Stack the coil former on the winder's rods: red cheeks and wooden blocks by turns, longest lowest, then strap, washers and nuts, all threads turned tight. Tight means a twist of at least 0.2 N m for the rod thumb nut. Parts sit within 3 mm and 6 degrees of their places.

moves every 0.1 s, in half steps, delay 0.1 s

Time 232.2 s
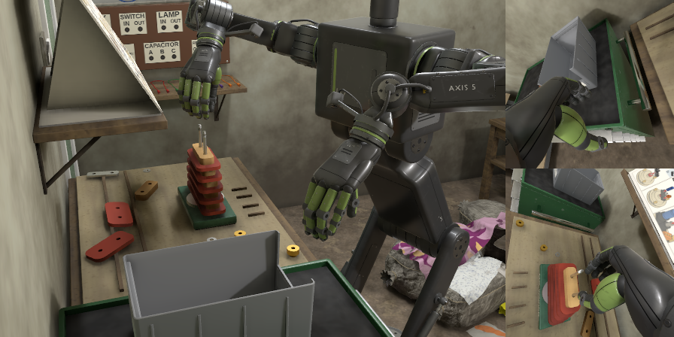C524 R474595551496600500475499403026t515530623i521569624m504572624r487572621l472574609e466556648 L535611454500600500577500563078t515500624i521407626m504407625r487406622l473407608e631556461

R425544508501486517500t499491502i500502501m500500501
R426560501501484517500
R433572494502484515500
R438576488501484514500t500494501
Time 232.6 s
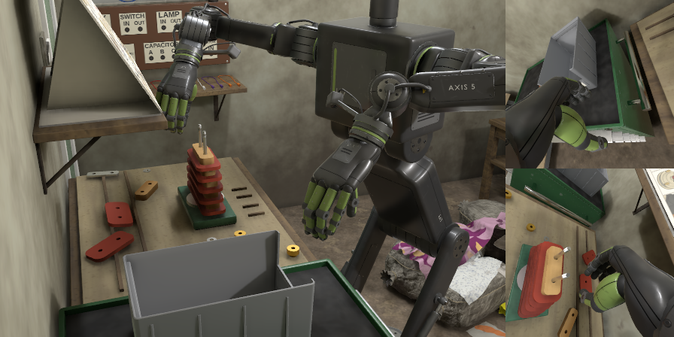C524 R458606552484599501486499401029t515526624i521569625m504571625r487572621l472573609e466562651 L535611454500600500577500563078t515500624i521407626m504407625r487406622l473407608e631556461

R442578480498482514500e491524483
R442578477498482514500e489520474
R441574476498482514500
R438572473498482514500
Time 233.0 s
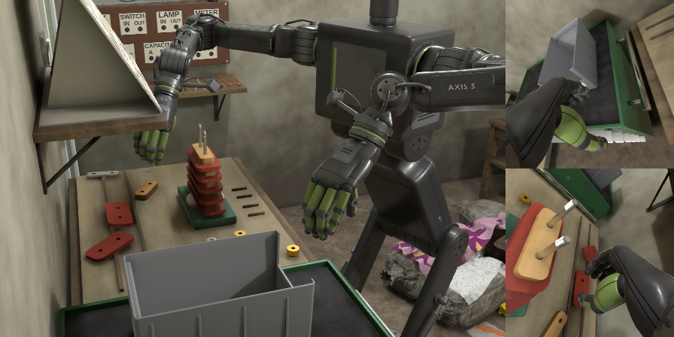C524 R442625547473596497501498400033t515523624i521570625m504571625r487572621l472573609e464569646 L535611454500600500577500563078t515500624i521407626m504407625r487406622l473407608e631556461

R435564471497482516500
R432556471497480516500
R436546475495480514500
R447538479495484512500
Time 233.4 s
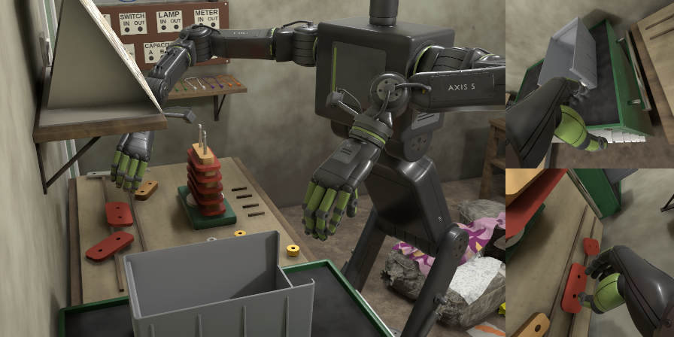C524 R427638540464593491516496401033t515523624i521570625m504571625r487572621l472573609e462575637 L535611454500600500577500563078t515500624i521407626m504407625r487406622l473407608e631556461

R464532486498490509500
R483526492497494506500
R496514499
hold
